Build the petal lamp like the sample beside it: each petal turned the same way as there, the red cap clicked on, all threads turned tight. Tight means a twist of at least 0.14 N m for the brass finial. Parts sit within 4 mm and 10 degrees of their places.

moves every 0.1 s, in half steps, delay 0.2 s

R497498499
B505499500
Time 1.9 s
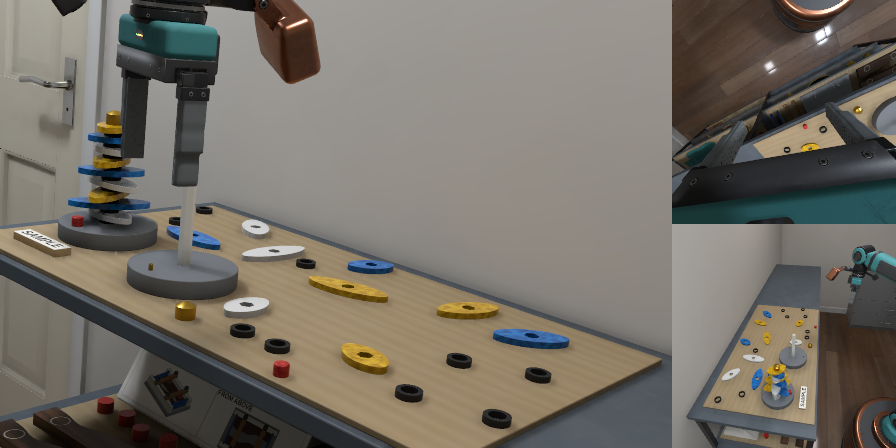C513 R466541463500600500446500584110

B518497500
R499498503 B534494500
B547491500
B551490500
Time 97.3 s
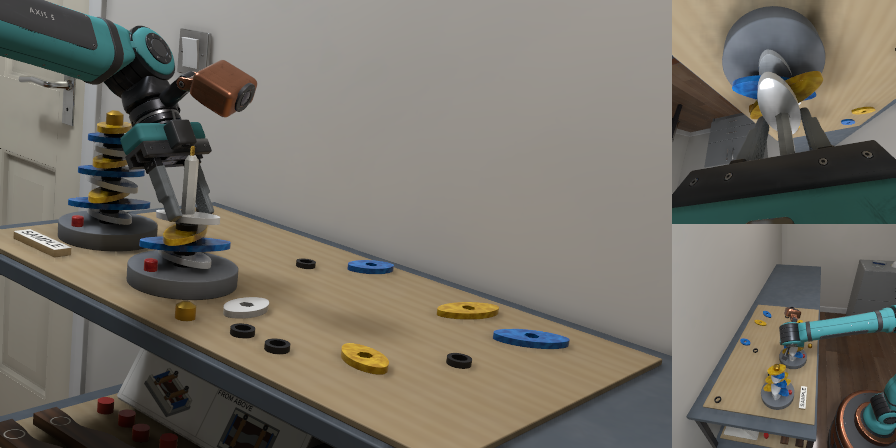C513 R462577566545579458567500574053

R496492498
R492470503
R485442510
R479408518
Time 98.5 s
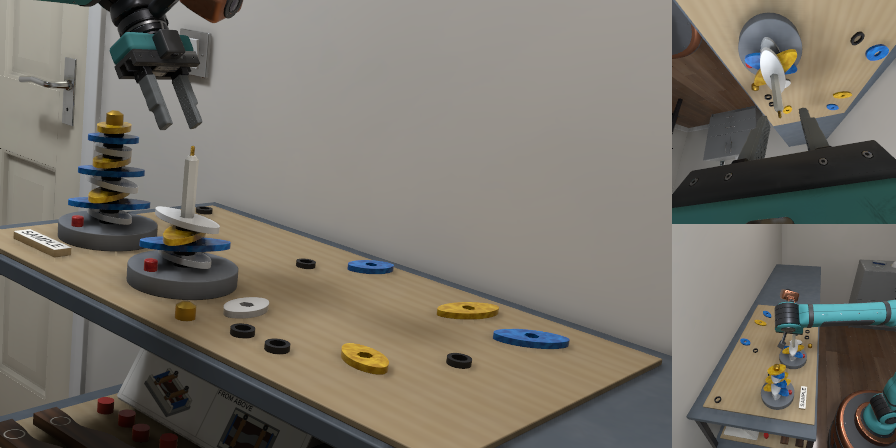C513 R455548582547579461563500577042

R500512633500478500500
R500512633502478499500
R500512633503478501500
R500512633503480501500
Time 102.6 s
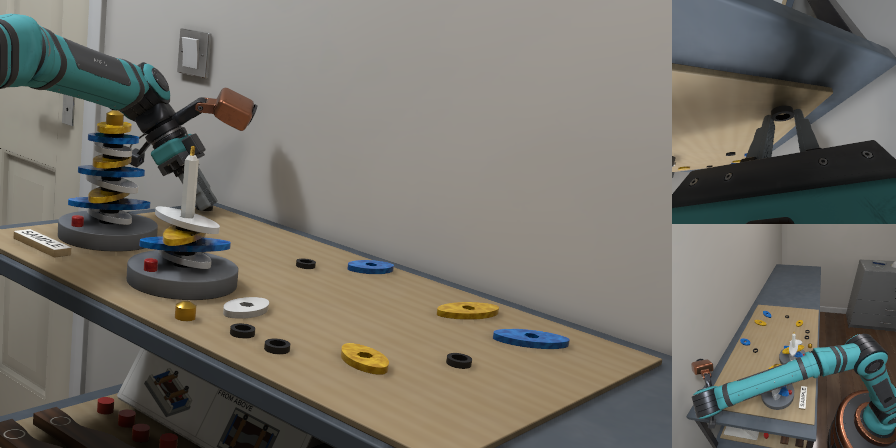C513 R457595672560579487520500598028

R506418387
R508422383
R507422384500500500500
R507422384500498500500
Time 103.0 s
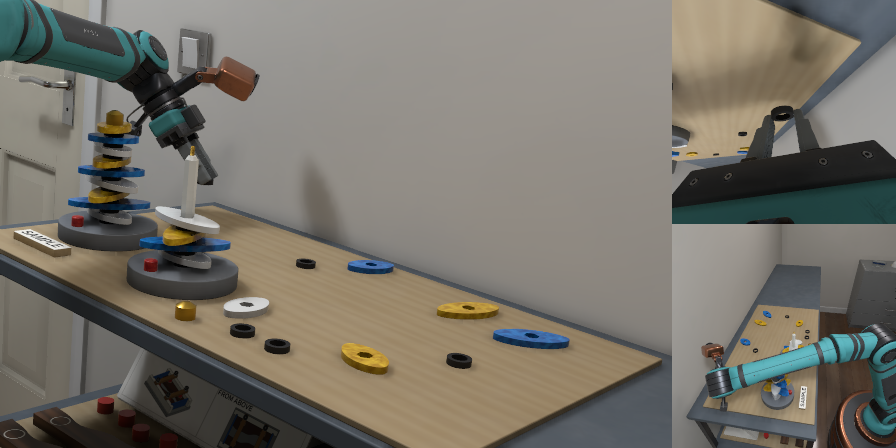C513 R458579654560579488519500598028

R507422384
R508422383
R507422384
R508422383500500500500
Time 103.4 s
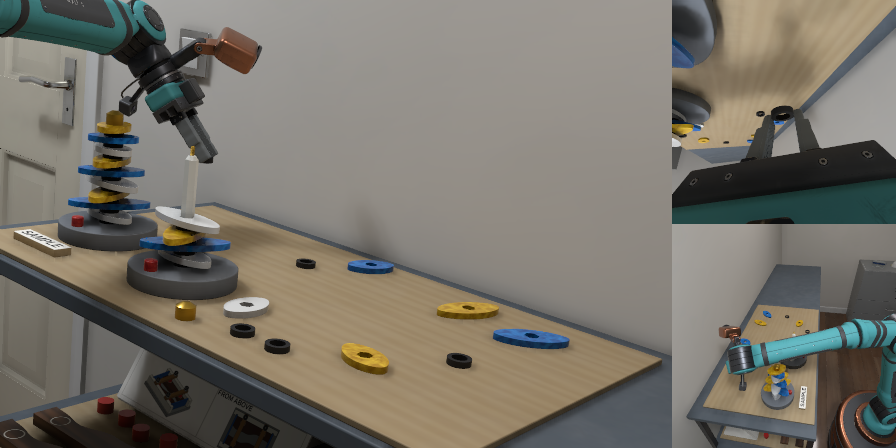C513 R459566634560579489518500598028

R507424384
R507422384500498500500
R506422382
R506422382
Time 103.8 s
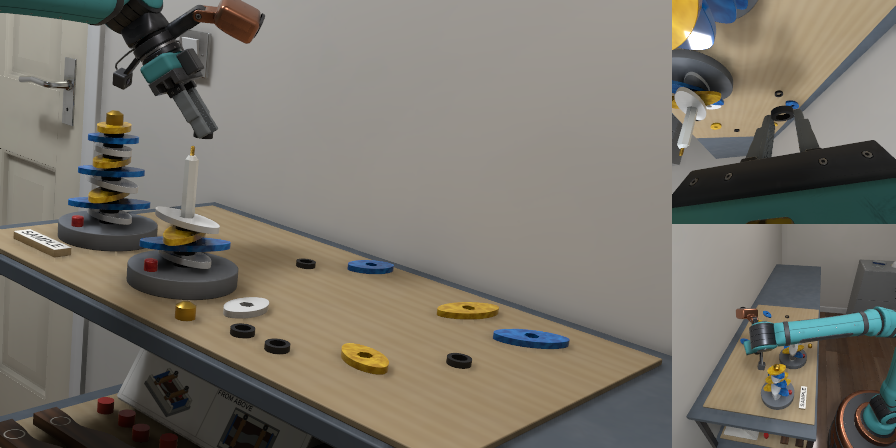C513 R460554616560579489518500598028

R507424381
R509432380
R508448379500498500500
R508488379
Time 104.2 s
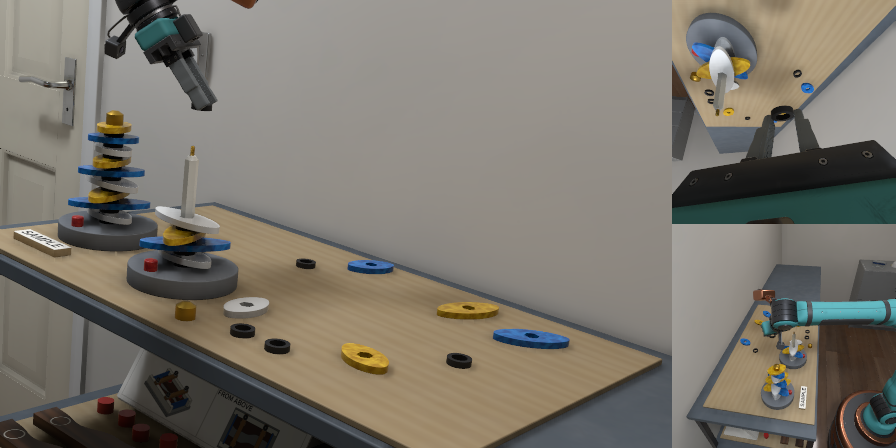C513 R461541596560579490517500599028

R506530387
R505570411
R502588440
R499584469
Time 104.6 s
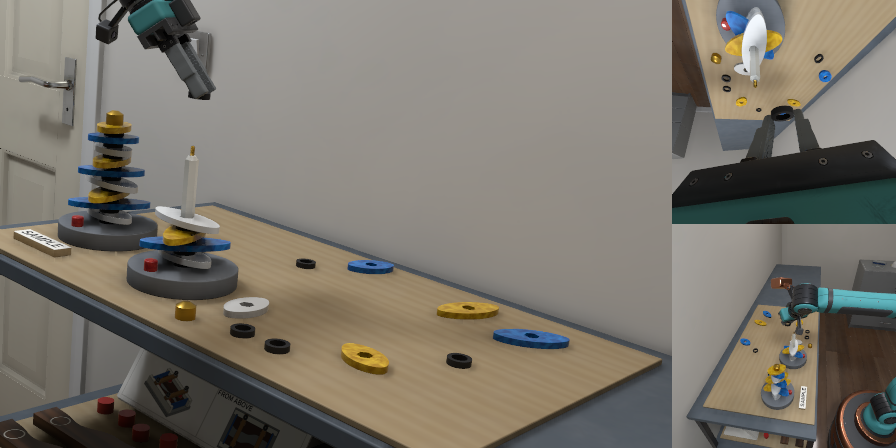C513 R463539573560579491516500599028

R499568487
R498540497
hold
hold
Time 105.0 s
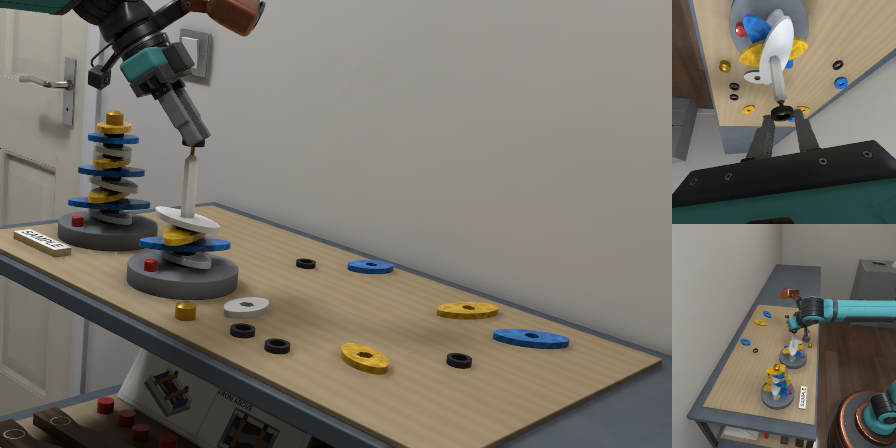C513 R463552567560579490516500599028

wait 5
R497498499
hold
hold
hold
R501502497
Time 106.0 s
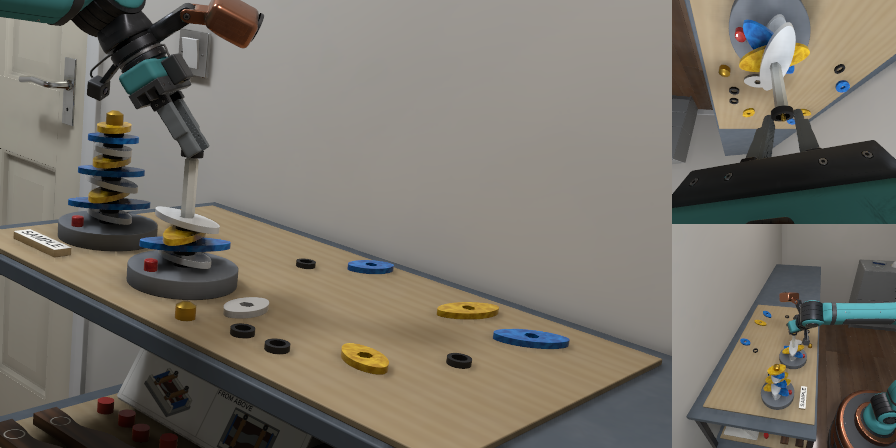C513 R463555568560579490516500599028

R501504497
R501506497
R499506498
hold
hold
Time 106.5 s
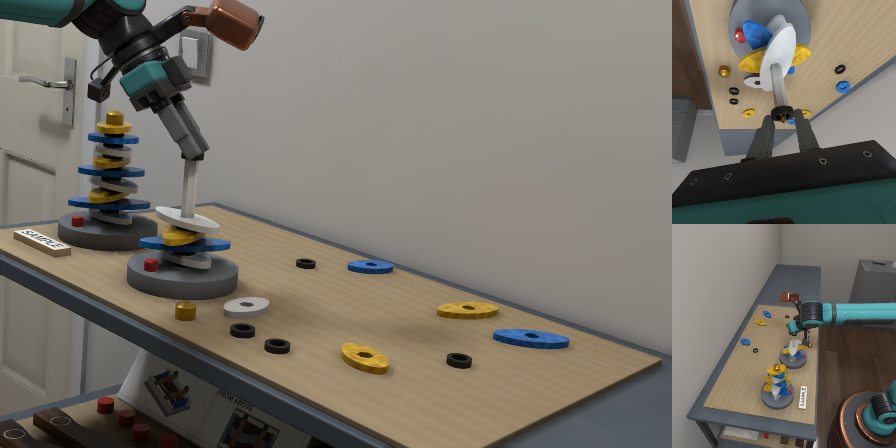C513 R463555567560579490516500599028

hold
R500498500
hold
hold
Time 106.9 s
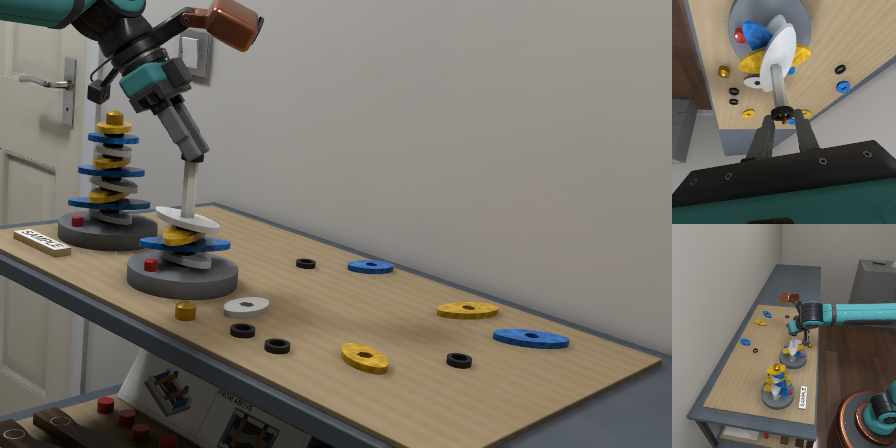C513 R463556567560579490516500599028

hold
R497498499
hold
R494498499
R497498495
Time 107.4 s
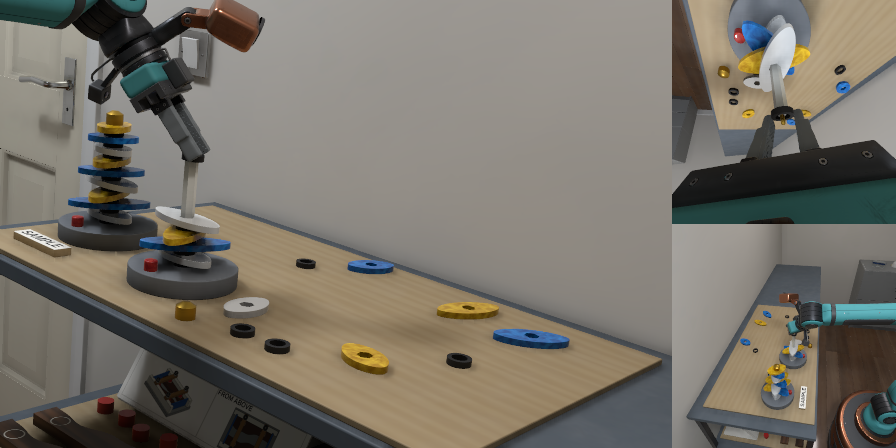C513 R463556568560579490516500599028

hold
R501498497
hold
hold
